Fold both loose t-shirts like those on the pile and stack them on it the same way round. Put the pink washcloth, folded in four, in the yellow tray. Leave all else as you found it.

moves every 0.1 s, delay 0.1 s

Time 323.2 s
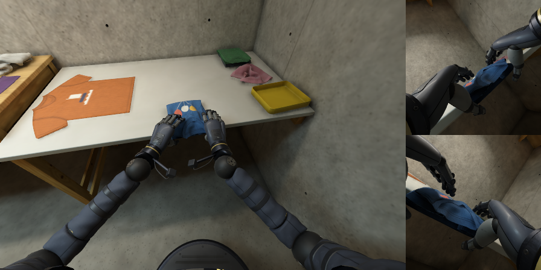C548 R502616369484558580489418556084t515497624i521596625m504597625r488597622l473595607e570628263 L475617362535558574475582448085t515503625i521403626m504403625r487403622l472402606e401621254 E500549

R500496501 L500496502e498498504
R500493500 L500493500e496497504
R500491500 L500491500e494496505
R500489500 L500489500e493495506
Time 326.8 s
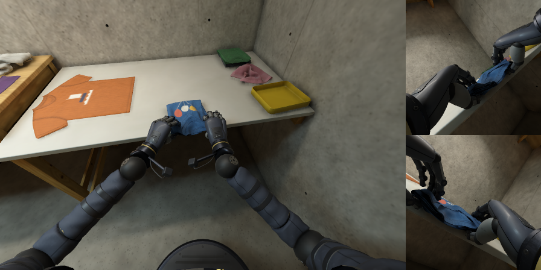C548 R503612366484557580489418556022t515525624i521560625m504563625r488563622l472590609e571628262 L473612360535558574476582448020t515473625i521438626m504439626r487438622l472442609e397619253 E500549

R500500499t500503500i500495500m500495500r500494500 Lt500494500i500506500m500506500r500506500l501506500
R501500499t500504500i500495500m500495500r500494500 L499500499t499494500i500506500m500506500r500506500l501506500
R501501498t500504500i500494500m500495500r499494500 L499500499t499493499i500507499m500506499r500506500l500505500
Rt500504500i500494499m500495500r499494500 L499501498t499493499i500507499m500506499r500506500
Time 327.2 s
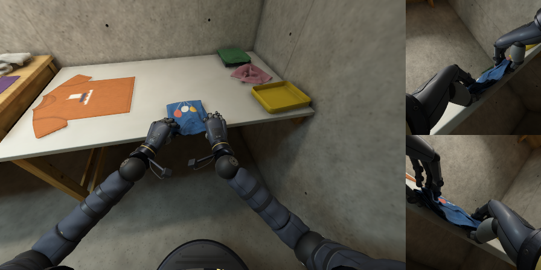C548 R503612366484557580489418556013t515528624i521555626m504557625r488556622l472590609e572628262 L472613360535558574476582448008t515468625i521444626m504445626r487445622l473449609e397619253 E500549

Rt500504500i500493499m500495500r500494499 Lt500492499i500507499m500507499r500506499
Rt500505500i500493498m500495500r500494499 Lt500496499i500507498r500505499
Rt500506500m500495500 Lt500488497m500504498
Rt500507500i499496499m500495500 Lt502472490i498514494m501508495
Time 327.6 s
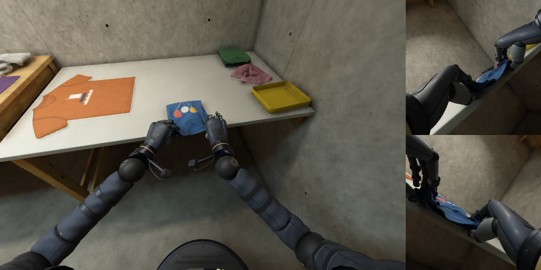C548 R503612366484557580489418556007t515529625i522551626m504552626r487548621l472590609e572628262 L472613359535558574476582448006t515469626i521447626m504449627r487452621l472451609e397619252 E500549

Rt500512497i499493498m500497499 Lt504459482i497521491m501511494
Rt502527490i498486494m501493496l501499500 Lt505457478i498524489m502513493
Rt504539482i497478489m501490494
Rt504541480i494476488m501489494l500498500 L500500500500499500500i497525488
